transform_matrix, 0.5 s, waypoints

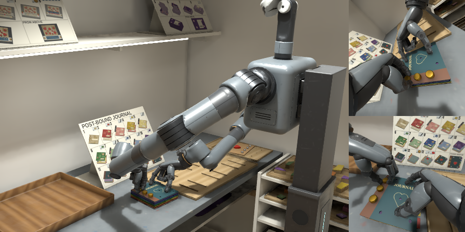R 450 182 46, 9 51 -85, 97 -23 -4, 50, tips 20 1 124, 28 92 126, 6 44 74, -13 41 65. L 494 263 51, 1 -4 -100, -26 97 -4, 11, tips 17 -34 123, 25 -61 124, 6 -63 124, -14 -43 57. Base. Camera -516 1480 806, 55 -79 -27, -82 -58 3
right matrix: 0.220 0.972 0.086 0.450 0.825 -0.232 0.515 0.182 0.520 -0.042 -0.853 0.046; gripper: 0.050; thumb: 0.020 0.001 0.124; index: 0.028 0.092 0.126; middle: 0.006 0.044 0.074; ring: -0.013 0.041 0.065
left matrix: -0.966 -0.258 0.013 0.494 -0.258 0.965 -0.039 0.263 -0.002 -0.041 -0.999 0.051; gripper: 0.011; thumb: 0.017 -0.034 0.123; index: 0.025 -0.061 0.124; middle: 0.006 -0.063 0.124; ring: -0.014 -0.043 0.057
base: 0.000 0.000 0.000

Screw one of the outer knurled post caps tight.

right matrix: 0.224 0.971 0.085 0.451 0.831 -0.236 0.504 0.181 0.509 -0.042 -0.860 0.037; gripper: 0.052; thumb: 0.016 -0.001 0.124; index: 0.027 0.093 0.125; ring: -0.013 0.041 0.066
left matrix: -0.840 0.542 -0.034 0.496 0.543 0.839 -0.044 0.265 0.004 -0.056 -0.998 0.051; gripper: 0.013; index: 0.025 -0.063 0.124; middle: 0.006 -0.063 0.125; ring: -0.013 -0.043 0.057
